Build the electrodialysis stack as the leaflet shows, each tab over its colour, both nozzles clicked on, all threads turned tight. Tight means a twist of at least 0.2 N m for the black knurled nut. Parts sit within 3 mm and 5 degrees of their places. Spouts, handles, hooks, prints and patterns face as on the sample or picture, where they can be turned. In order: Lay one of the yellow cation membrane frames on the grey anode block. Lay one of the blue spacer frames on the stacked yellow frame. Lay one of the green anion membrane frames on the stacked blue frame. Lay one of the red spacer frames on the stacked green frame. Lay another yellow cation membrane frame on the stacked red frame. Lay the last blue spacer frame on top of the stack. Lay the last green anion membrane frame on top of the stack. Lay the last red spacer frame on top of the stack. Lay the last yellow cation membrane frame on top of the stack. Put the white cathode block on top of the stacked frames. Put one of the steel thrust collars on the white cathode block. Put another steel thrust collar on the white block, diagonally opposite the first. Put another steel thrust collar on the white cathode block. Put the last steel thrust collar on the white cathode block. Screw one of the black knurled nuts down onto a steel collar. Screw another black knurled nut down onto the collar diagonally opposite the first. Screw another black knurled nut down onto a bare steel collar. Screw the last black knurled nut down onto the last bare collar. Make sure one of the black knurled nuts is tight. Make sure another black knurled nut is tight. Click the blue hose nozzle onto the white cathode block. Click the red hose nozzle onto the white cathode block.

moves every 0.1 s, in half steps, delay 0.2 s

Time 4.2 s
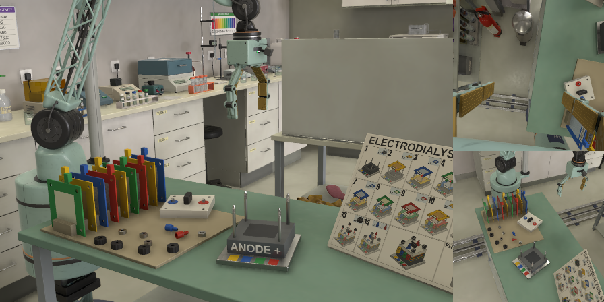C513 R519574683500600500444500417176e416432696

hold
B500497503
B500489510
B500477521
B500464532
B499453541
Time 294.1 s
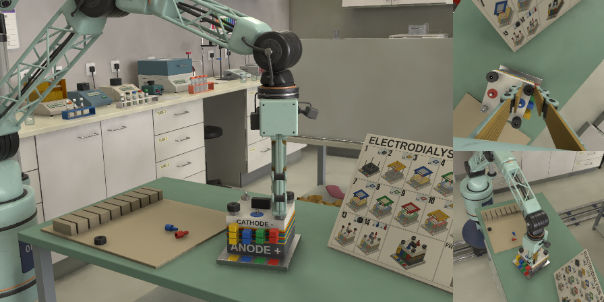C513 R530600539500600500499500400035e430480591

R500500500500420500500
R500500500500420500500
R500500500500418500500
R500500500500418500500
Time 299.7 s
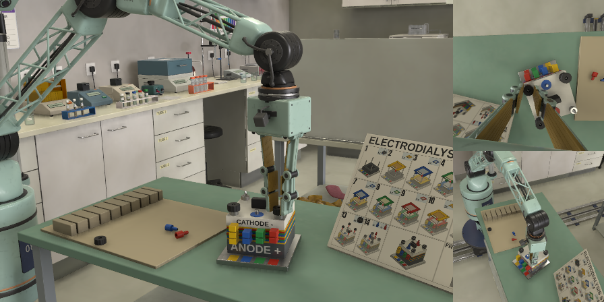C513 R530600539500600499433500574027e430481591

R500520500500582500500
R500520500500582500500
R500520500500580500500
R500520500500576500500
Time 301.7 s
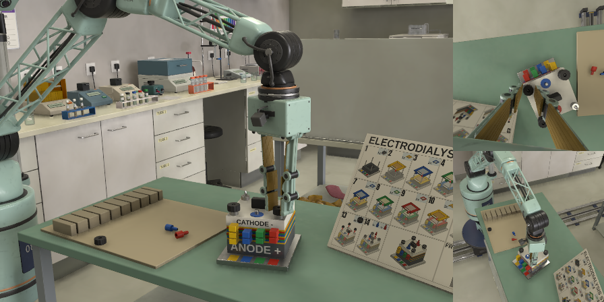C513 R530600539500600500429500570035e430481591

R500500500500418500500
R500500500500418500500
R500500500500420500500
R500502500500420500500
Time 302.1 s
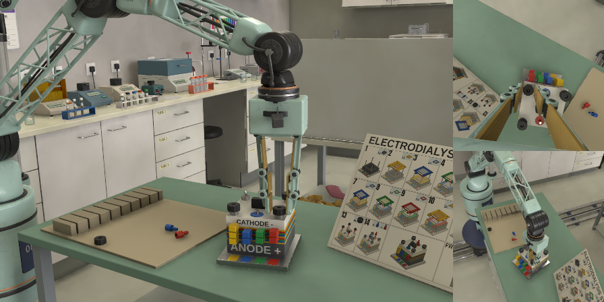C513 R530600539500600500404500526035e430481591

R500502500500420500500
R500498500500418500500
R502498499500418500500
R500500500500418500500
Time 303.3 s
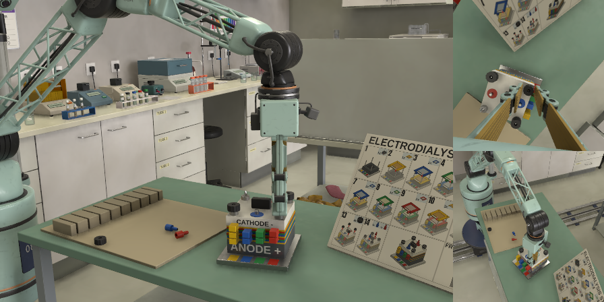C513 R530600539500600500500500400035e430481591

R500500500500420500500
R500500500500418500500
R500500500500418500500
R500500500500420500500
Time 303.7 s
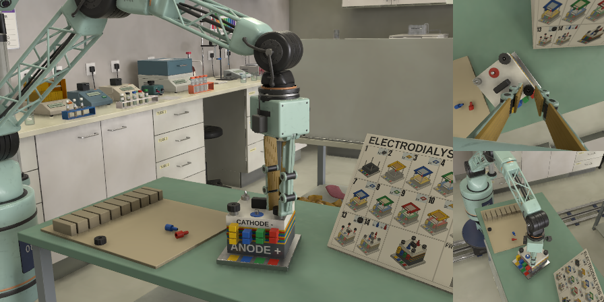C513 R530600539500600500554500416035e430481591

R500500500500420500500
R500500500500420500500
R500500500500418500500
R500500500500418500500
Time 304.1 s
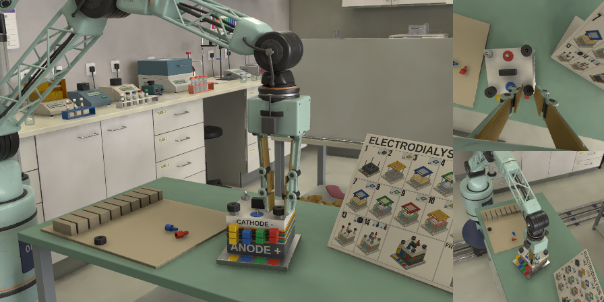C513 R530600539500600500592500460035e430481591

R500500500500418500500
R500500500500420500500
R500500500500420500500
R500500500500420500500
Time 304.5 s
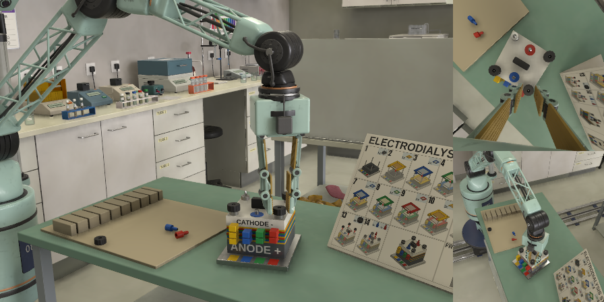C513 R530600539500600500598500518035e430481591

R500500500500418500500
R500500500500424500500
R500500500500452500500
R500500500500482500500
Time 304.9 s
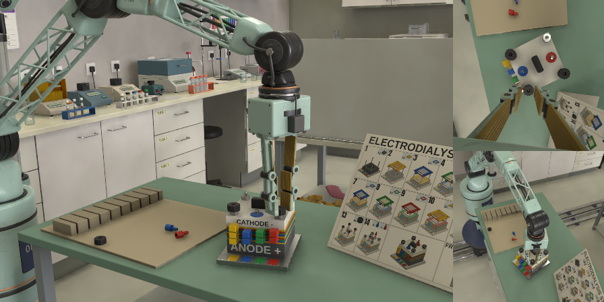C513 R530600539500600500577500564035e430481591

hold
R500500500500500500500
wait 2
R500500500500500500487
hold
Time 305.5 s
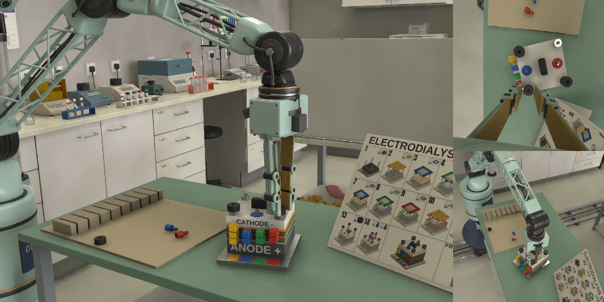C513 R530600539500600500561500579035e430481591

hold
hold
hold
R500500500500500500492
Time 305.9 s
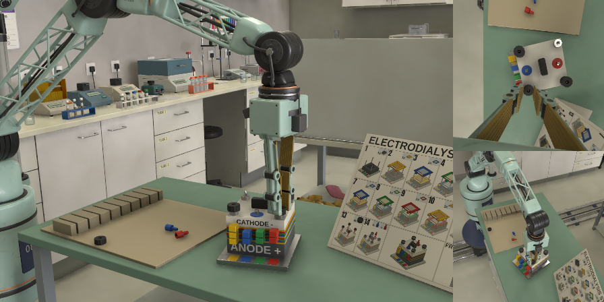C513 R530600539500600500561500579027e430481591

R500502500500502500500
R500508500500506500500
R500516500500510500500
R500518500500520500500
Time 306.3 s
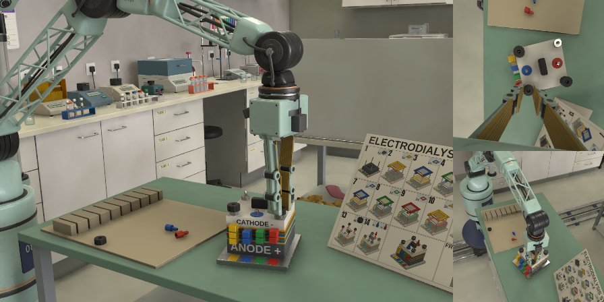C513 R530600539500600500562500578027e430481591

R500520500500530500500
R500520500500550500500
R500520500500568500500
R500520500502580499500
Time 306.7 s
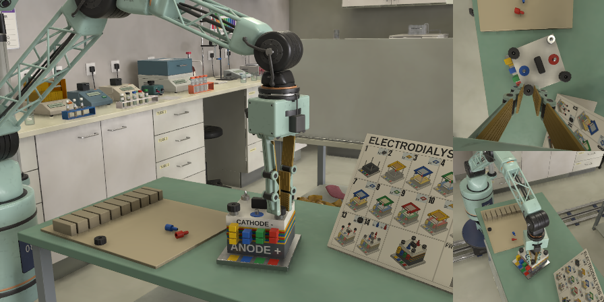C513 R530600539500600500574500567027e430481591

R500520500502582499500
R500520500500580500500
R501520502501580502504
R500520500501580502500
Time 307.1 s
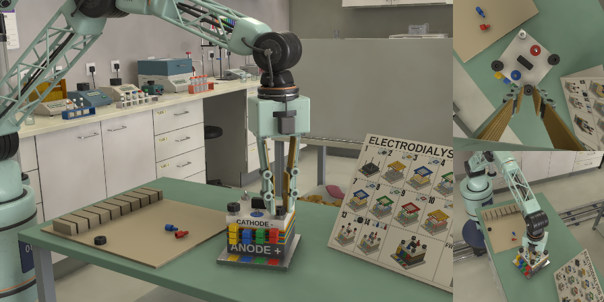C513 R530600539501600500597499524026e430481591

R500520500500580500500
R500520500500582500500
R501520502500582500500
R501520502501582502500
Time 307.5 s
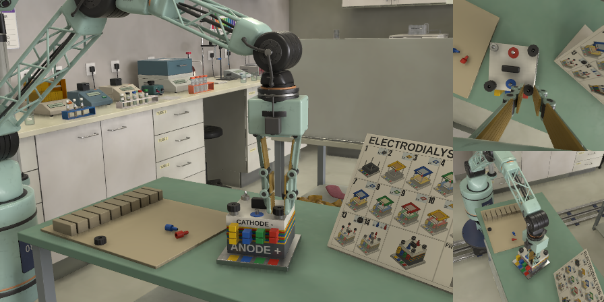C513 R530600539500600500592499462026e430481591

R500520500503582501500
R500520500502582499500
R500520500500580500500
R501520502500580500500
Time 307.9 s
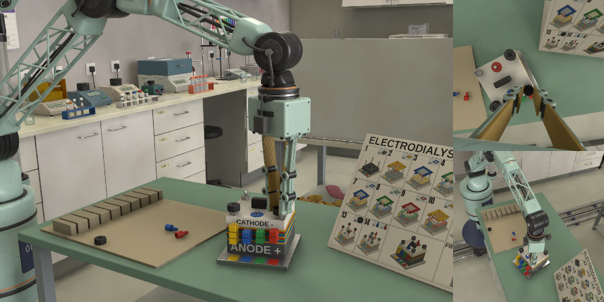C513 R530600539500600500562500422026e430481591

R501520502501582502500
R500520500500584500500
R500520500500582500500
R500520500500582500500
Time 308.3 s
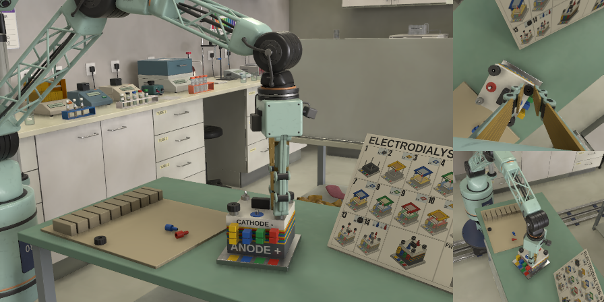C513 R530600539500600500503500400026e430481591

R500520500503582501500
R500520500502582499500
R500520500500582500500
R501520502500584500500
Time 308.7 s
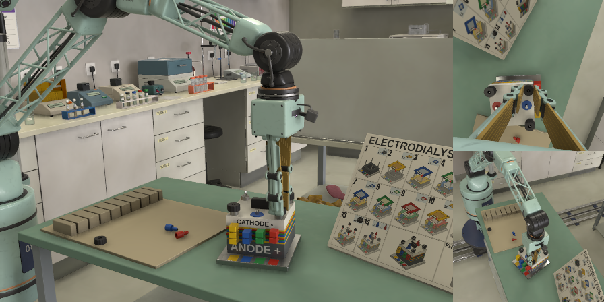C513 R530600539500600500455500411026e430481591

R500520500502584499500
R500520500502584499500
R500520500502584499500
R500520500500584500500
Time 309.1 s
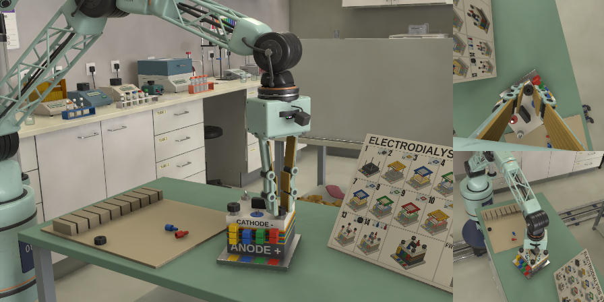C513 R530600539500600499410500456026e430480591

R500520500500584500500
R500520500502584499500
R500520500502584499500
R500520500500584500500
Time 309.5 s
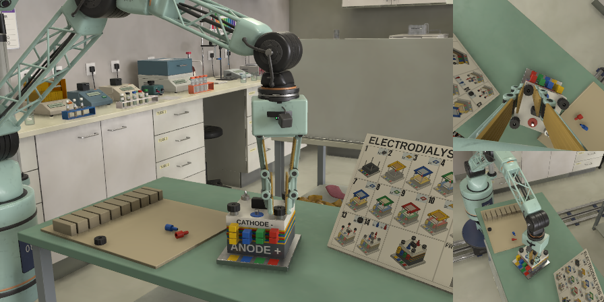C513 R530600539500600499401500512026e430481591

R500520500500584500500
R500518500500586500490
R500516500502584499490
R502500499500474500490
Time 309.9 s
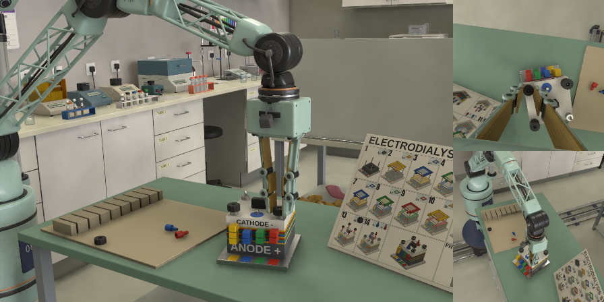C513 R530601539500600499422500563029e430481591

hold
hold
hold
hold
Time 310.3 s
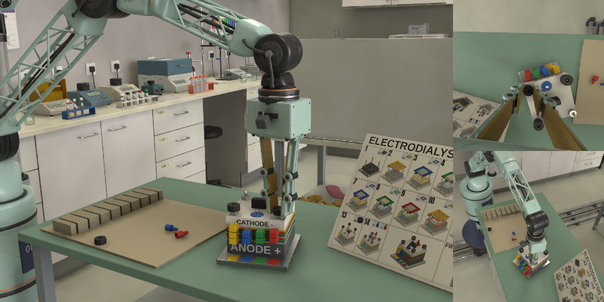C513 R530601539500600500421500561027e430481591

R500506500500508500500
R500512500500518500500
R500512500500526500500
R502512499501524502500
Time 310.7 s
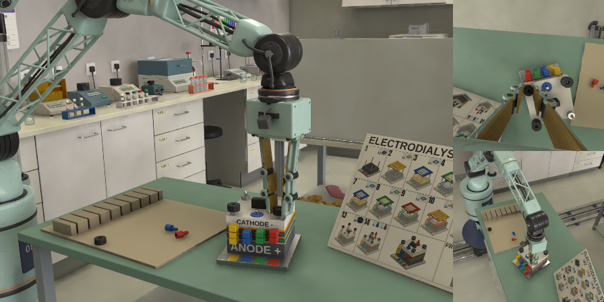C513 R530601539500600500422500562027e430481591

R500512500501516502500
hold
R500512500499504498504
R500512500500502500500
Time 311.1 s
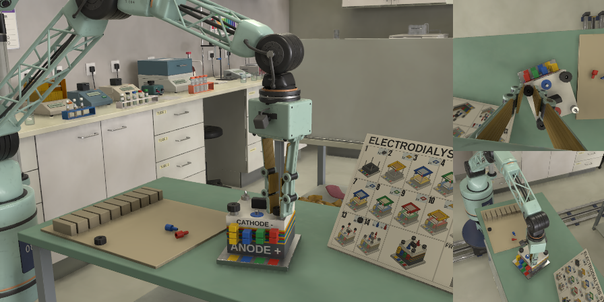C513 R530601539499600500430500572026e431482591

hold
hold
hold
R500512500500510500500
R500512500500520500500
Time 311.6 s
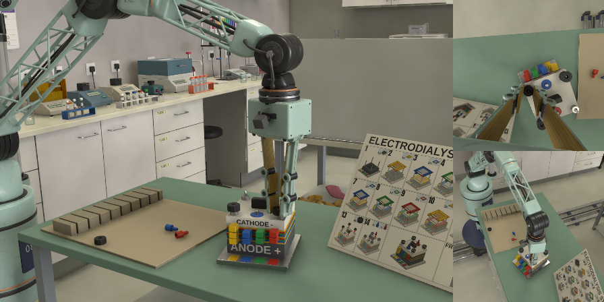C513 R530601539500600500431500572026e430481591

R500512500500524500500
R500512500500524500500
hold
R500512500500508500500
